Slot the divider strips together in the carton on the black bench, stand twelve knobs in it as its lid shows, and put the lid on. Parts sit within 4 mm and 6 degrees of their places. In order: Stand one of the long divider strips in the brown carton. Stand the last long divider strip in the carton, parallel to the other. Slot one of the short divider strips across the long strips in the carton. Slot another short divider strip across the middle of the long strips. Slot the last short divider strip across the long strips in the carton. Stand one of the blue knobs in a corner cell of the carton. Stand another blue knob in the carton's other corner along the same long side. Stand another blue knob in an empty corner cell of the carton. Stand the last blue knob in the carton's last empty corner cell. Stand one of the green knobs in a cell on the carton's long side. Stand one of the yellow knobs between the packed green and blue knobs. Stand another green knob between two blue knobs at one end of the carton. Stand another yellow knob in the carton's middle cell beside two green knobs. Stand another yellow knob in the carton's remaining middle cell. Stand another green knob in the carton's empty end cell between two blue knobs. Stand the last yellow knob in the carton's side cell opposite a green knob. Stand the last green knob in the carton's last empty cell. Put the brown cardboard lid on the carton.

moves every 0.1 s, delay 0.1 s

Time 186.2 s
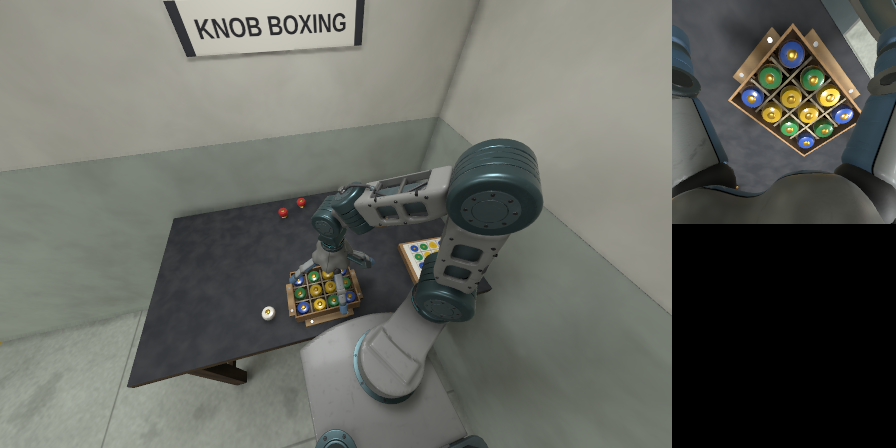C551 R500658333500600500403500476160t500379639i621500640m500622639r378500639e551550306

R553504524
R554504521
R554504518501501499500
R555504516501502499500
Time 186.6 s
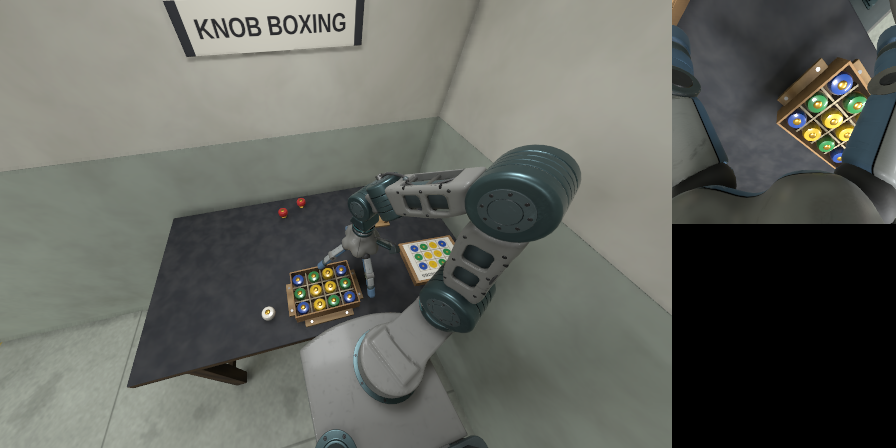C551 R521660344499600500403499476160t500379639i621500640m500622639r378500639e558550302

R555504515
R555504514
R555504513500501499500
R556504512
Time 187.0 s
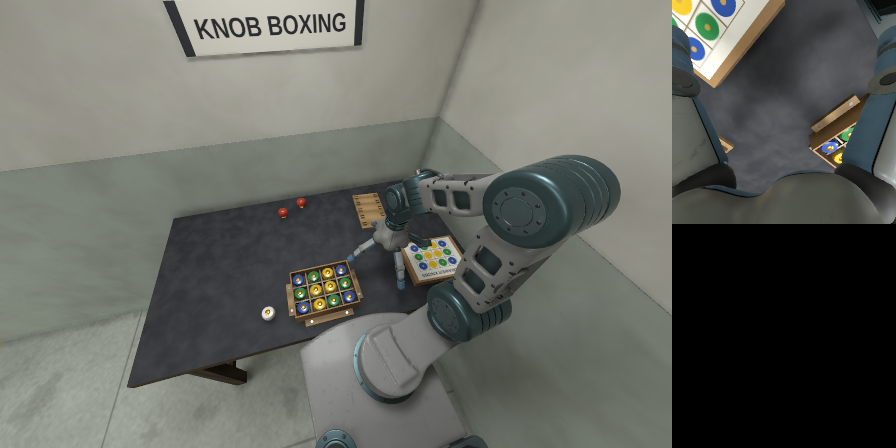C551 R544662351500600500403500478160t500379639i621500640m500622639r378500639e564550299

R556504511500501499500
R556504510
R556506510501501499500e517507507
R554509509
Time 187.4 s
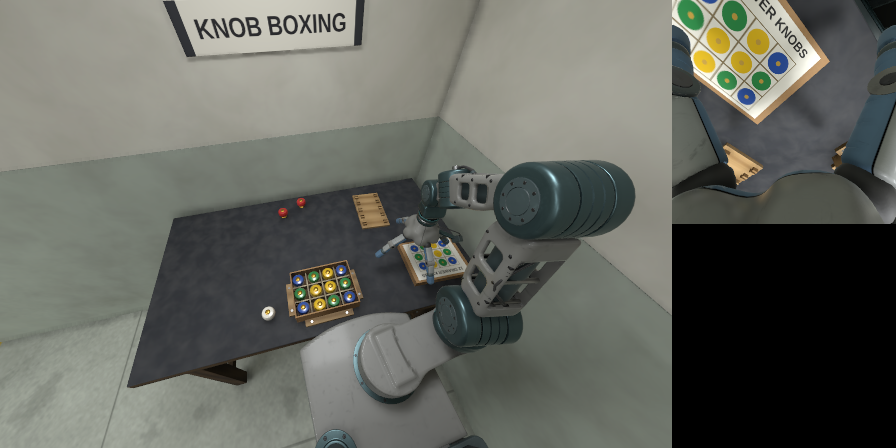C551 R568663355500600499402500479160t500379639i621500640m500622639r378500639e569551301

R544514505500501499500
R531517503
R516512501
R506504499501501500500
